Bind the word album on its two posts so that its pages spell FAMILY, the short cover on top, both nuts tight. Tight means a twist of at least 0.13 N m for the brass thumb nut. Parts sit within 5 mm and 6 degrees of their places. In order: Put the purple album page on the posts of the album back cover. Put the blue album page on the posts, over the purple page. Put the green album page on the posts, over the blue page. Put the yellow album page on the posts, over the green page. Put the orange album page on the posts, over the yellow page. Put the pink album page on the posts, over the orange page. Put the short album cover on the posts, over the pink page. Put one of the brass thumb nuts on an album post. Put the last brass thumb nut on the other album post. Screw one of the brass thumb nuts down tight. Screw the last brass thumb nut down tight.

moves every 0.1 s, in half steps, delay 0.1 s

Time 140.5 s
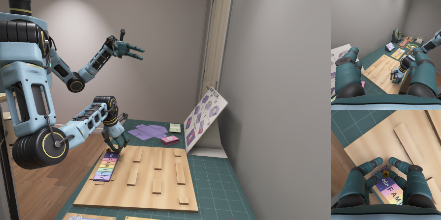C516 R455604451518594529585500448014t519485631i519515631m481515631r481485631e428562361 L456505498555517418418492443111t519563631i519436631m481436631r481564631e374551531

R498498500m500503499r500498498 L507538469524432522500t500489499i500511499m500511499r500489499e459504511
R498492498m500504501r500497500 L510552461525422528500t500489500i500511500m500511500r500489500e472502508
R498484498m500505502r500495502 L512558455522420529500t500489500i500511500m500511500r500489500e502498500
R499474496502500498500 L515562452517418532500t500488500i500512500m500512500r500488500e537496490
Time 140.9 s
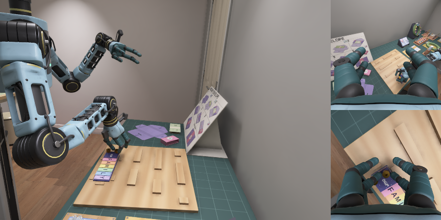C516 R455604451518594529585500448028t519478631i519522631m481518629r481482629e428562361 L457512495575533443442492419080t519547631i519451631m481451631r481549631e368552533

R498470489507500497500r500496502 L515562450513416534500t500488500i500511500m500511500r500489500
R497472469514498493500r500498501 L513560448509416535500t500488500i500512500m500512500r500489500e599472477
R492480443523496489500 L510560447506416536500t500488500i500512500m500512500r500488500e620450477
R487486417530496486500m500501500 L508560446502416537500t500488500i500512500m500512500r500488500e629432473
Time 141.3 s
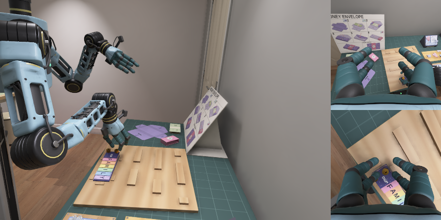C516 R455600450519593532585500448029t519478631i519523631m481522631r481478631e428560358 L461523488583553484485493401053t519533631i519464631m481464631r481536631e376551530

R483492398532496484500 L508562444498416538500t500488500i500512500m500512500r500488500e630416465
R484500388534496485500 L509562441492416537500t500488500i500513500m500513500r500487500e633364482
R484506386534494485500 L508564444488416536500i500513500m500513500r500487500e624326486
R483516392532492486500 L506564454484414535500t500494500i500508500m500508500r500489500e606328472
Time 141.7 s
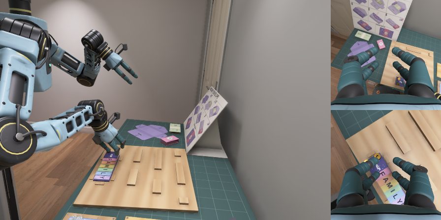C516 R454599437525586545586502449029t519478631i519523631m481522631r481478631e423545335 L462532481572567516527494404028t519520631i519476631m481476631r481524631e397538526

R480524404529492488500 L504564462480414535500t500496500i500506500m500506500r500494500e581370448
R481532420523494491500 L503564460475414531500t500496499i500505498m500505498r500496498e558426433
R484534435518496494500 L502564455469416528500t500491497i500513495m500513495r500488495e542462429
R487530456 L500564455466416523500t500500499i500502500m500502500r500499500e530480437
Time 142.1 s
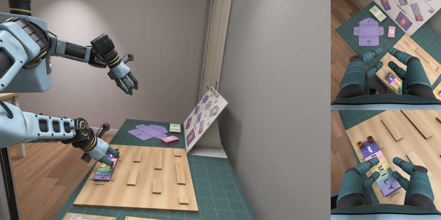C516 R452602419529573562588505453029t519478631i519523631m481523631r481478631e419523321 L463545472540583539573496432009t519512631i519487631m481487631r481513631e413515520

R493522474505498497500 L497564456463416519500t500502501e521484451
R496516489 L495564458463418512500e513486468
R499512496 L492566459461418510500e508486481
R498510500 L490566463460418504500e501500496
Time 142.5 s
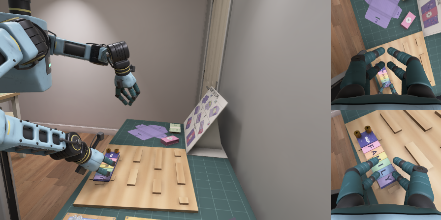C516 R451606413529569566589506455029t519478631i519523631m481523631r481478631e414521320 L463554465515592536595497468004t519511631i519490631m481490631r481510631e417511511

R498510500 L487564464459416499500i500499500m500499500e494522507
R496510501 L483564468460416495500
R496510501 L478566469459416491500
L474568470462418488500
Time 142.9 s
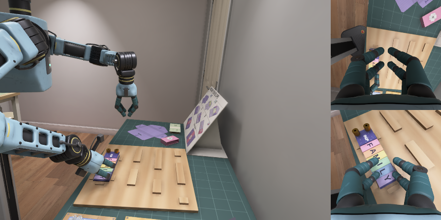C516 R451607413529569566589505455029t519478631i519523631m481523631r481478631e414522320 L461567458499599516598497521007t519511631i519489631m481489631r481511631e416514511

R498510500 L470570471463418482500
L465574472466418478500
Rm500499501r500498501 L459578471469418475500
Rm500499501 L457582472473422474500
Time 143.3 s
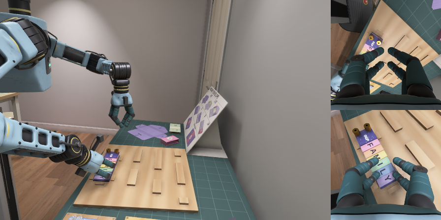C516 R451607413530569566589505455029t519478631i519523631m481523630r481478630e414523320 L457579452506600496577498563007t519511631i519488631m481488631r481511631e411524517

L457580474479430475500
Rm500499501 L460572477484444480500
Rr500498501 L467562481487458483500
L478546487492474490500
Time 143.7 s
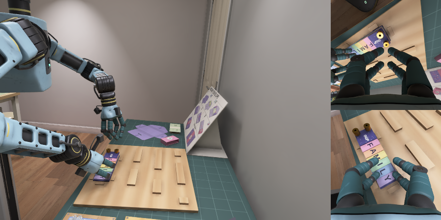C516 R451607413530569566589505455029t519478631i519523631m481523631r481478631e414522320 L451592448523597489546499589007t519511631i519488631m481488631r481511631e402536521

Rm500499501 L485534495
L492520498498494498500
hold
Rm500499501r500498501
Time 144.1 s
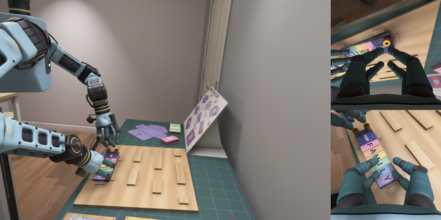C516 R451607413530569566589505455029t519478631i519523631m481523631r481478631e414523320 L448598446529595489535500594007t519511631i519488631m481488631r481511631e399540521

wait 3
Rr500497501
hold
Rr500497502
hold
hold
L500510502
L499520504
Rr500497501 L499526504
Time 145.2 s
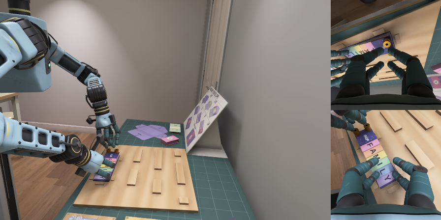C516 R451607413530569566589505455029t519478631i519523631m481523631r481478632e414522320 L448599446529595489535500594007t519511631i519488631m481488631r481511631e399541520

L498524502500504500500
L498516500500526500500
L497510497500556500500
L493508492500594500500t500501500
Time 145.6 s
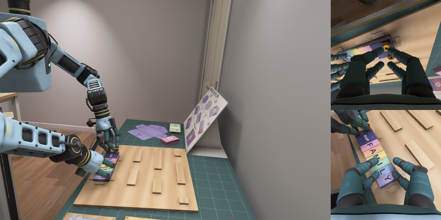C516 R451607413529569566589505455029t519478631i519523631m481523631r481477632e414522320 L448602446529595489538500593006t518511631i519488631m481488631r481511631e398542520

Rr500498500 L490508492500624500500
L488508491498644500500
L485506495498652502500
L484506497498656502500t501502502
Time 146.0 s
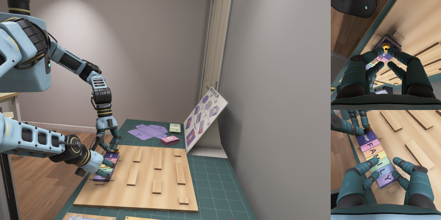C516 R451607413530569566589505455029t519478631i519523631m481523631r481477631e414522320 L446603445517595476583499555006t518511630i519488631m481488631r481511631e401536524

L484506500498656502500
Rr500499500 L483506502498656502500
L484506507498656502500
Rm500499500r500500501 L486506509498656502500t500504502
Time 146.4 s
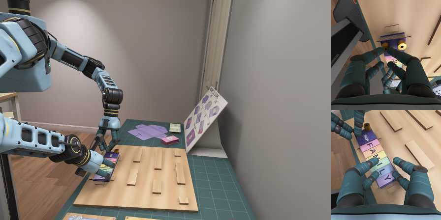C516 R451607413530569566589504455029t519478631i519523631m481523631r481476631e414523320 L443603444492596472596500472006t519510630i519488631m481488631r481512631e406530521

L487508513498656502500i500501500
Rm500499500r500501501 L489506514500656502500
L492506517500656502500t500505502
L496506518500658502500
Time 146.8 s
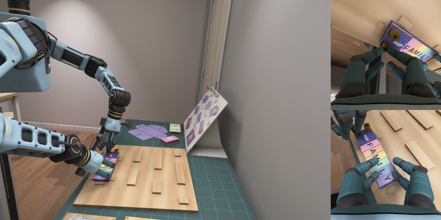C516 R451607413530569566589505455029t519478631i519523631m481523631r481477631e414523320 L441603446473595487541500409006t519510630i519488631m481488631r481512631e412527511

L500506516502658502500t500506503i500502500
Rm500498500r500501500 L505506515502658502500
L507506514502656502500
L510504512502656502500
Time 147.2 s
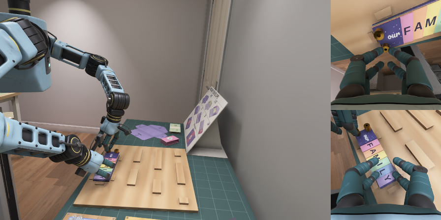C516 R451607413529569566589505455029t519478631i519523631m481523631r481477631e414522320 L441603449473595513457500410010t518514633i519487631m481488631r481512631e416524502

L512504511502656502500t501500500
L513502507502658500500t501498499
L514502503502658500500t500497498i500503499
L515504499502658500500t500496498e502480519
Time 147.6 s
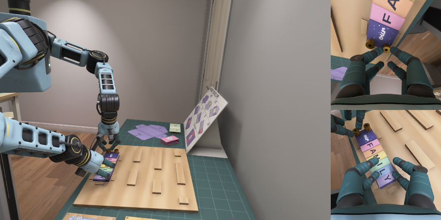C516 R451607413529569566589505455029t519478631i519523631m481523631r481477631e414522320 L444603452493595530403500475013t519516633i519487631m481488631r481512631e418519498

Rm500498501 L515504495502656502500i500503499e500480527
L514502493502656502500t500495498e498478536
L510502490500656500500i500503499e500462537
L507502487500656500500t499494498e500454537
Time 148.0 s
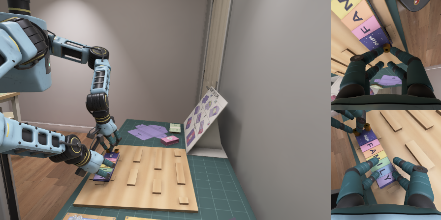C516 R451607413530569566589505455029t519478631i519523631m481523631r481477631e414522320 L447603451518595525418500558012t519516632i519488631m481488631r481512631e419515502

L505502487500650500500t499493498e498454536
Rr500502500 L503502488500622500500i500503500e504442511
Re503506503 L502502490500590500500t500492497i500504500e509424479
L501502494500552500500e510430463
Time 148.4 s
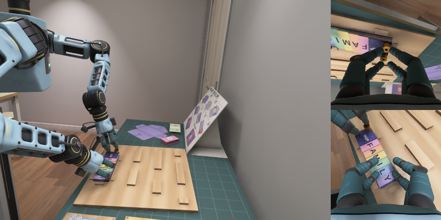C516 R451607413530569566589505455029t519478631i519523631m481523631r481477631e414522320 L448603448530595504487500599011t518514632i519488631m481488631r481512631e418507507

Lt500492497
Rm500498500 Lt500492497
L500504502t500493498i500504499
hold
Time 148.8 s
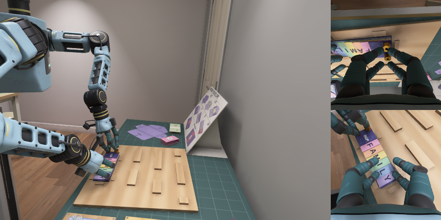C516 R451607413530569566589505455029t519478631i519523631m481523631r481477631e414523320 L448603447531595497509500600005t518510630i519488632m481488631r481512631e420498503

Lt500496499i500504498
L500500502500498500500
L500492502500494500500t500497500
L499488504500480498500t500498500
L499488506500458498500
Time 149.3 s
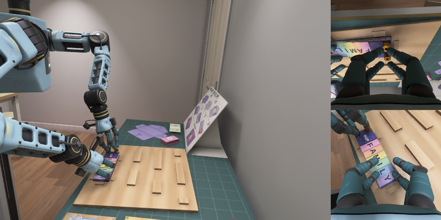C516 R451607413530569566589505455029t519478631i519523631m481523631r481477631e414522320 L448603448530595498508500600004t518509630i519489631m481488631r481512631e420498503

L498492510500426500500t500499500i500499500e502526498
L495496511500394500500t500502501i500497501e500554502
L495498513500370500500t500504501e494586507
L491500514500358500500e495582495
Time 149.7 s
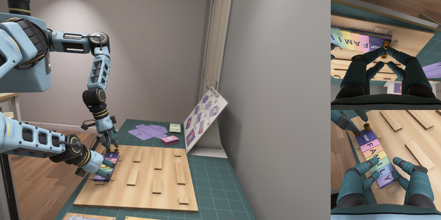C516 R451607413530569566589505455029t519478631i519523631m481523631r481477631e414522320 L448601449529595508474500597002t518508631i519490630m481488631r481512631e420501503

Rr500503500 L486500515500354500500e496568483
L485500511500354498500e495556478
L482500506502354498500e495544476
L483500504502354498500e491544484
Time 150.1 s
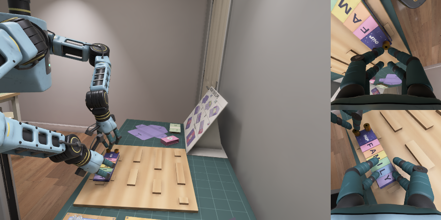C516 R451607413530569566589505455029t519478631i519523631m481523631r481477631e414522320 L446601451514595527412500548007t518512631i519489631m481488631r481512631e419513501

L482500500500354500500e492538488
L482500498500352500500
L485502495500352500500
L487502493500352500500
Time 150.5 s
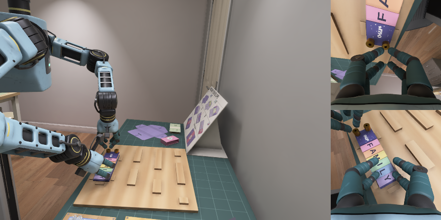C516 R451607413529569566589505455029t519478631i519523631m481523631r481477631e414522320 L443601452493595530402500478007t518512631i519489631m481488631r481512631e418519499

L490500490500354500500
L490500488500354500500
L495500487500354500500
L497500485502352500500
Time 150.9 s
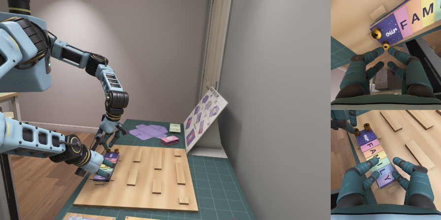C516 R451607413529569566589505455029t519478631i519523631m481523631r481477631e414522320 L441601450472595512459499409007t518512631i519489631m481488631r481512631e416524503

L501500486500352500500
Rr500503500 L505500487500352500500
L506500489500352500500
L510500490500352502500
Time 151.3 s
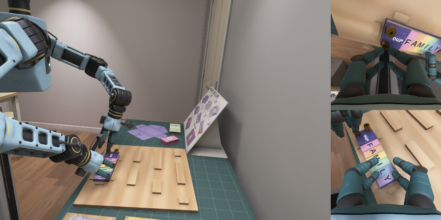C516 R451607413529569566589505455029t519478631i519523631m481523631r481477631e414522320 L441601446472595488540500408007t518512631i519489631m481488631r481512631e412527512

L510500492498352502500
L514500493498352500500
L513498497498352500500
L515498499498352500500e465528529
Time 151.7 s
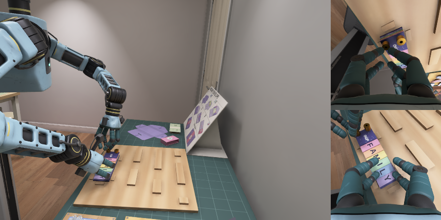C516 R451607413529569566589505455029t519478631i519523631m481523631r481477631e414522320 L443601445491595471595500468007t518512631i519489631m481488631r481512631e406530521

L514500503498352502500
Rr500503500 L513500505498352500500e477532503
L512500509498352500500e484534490
L510498510500354500500e487538477
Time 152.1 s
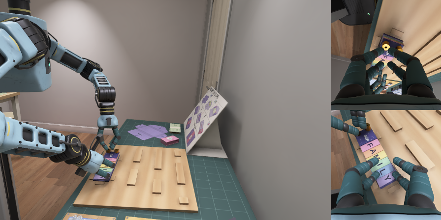C516 R451607413529569566589505455029t519478631i519523631m481523631r481477631e414522320 L446601445515595473588500548007t518512631i519489631m481488631r481512631e401535525

L508500512498370500500e488542469
L506502510500398500500
L504508509500434498500
L501516504500466500500
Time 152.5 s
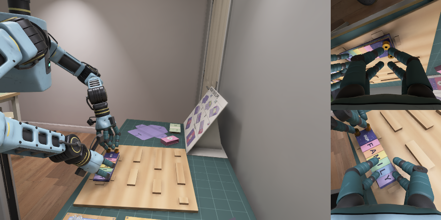C516 R451607413529569566589505455029t519478631i519523631m481523631r481477631e414522320 L448601447529595490533500595007t518512631i519489631m481488631r481512631e399541521

L500518502500500500500
L497512497500534500500
L495508495500574500500
L492506492500610500500
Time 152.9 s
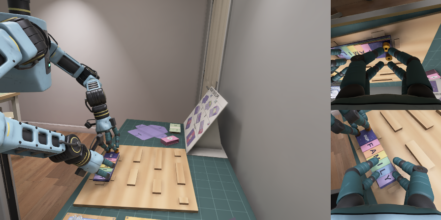C516 R450607413529569566589505455029t519478631i519523631m481523631r481478631e414522320 L448603447530595492524500597006t518512631i519489631m481488631r481512631e398542519

L490506490500636500500i500499501
Rm500497500 L488506491500650500500t501500500i500499501
Rr500503499 L485506493498656500500
L484506497498656502500
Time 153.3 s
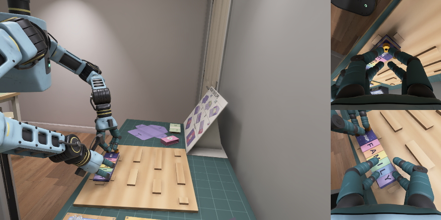C516 R450607413530569566589505455029t519478631i519523631m481523631r481478631e414522320 L447603445519595477579499561007t518512631i519488631m481488631r481512631e401536524

L484504499498656502500
L483504502498656502500t500499500
L485504505498658502500
Rr500503500 L486504509498658502500
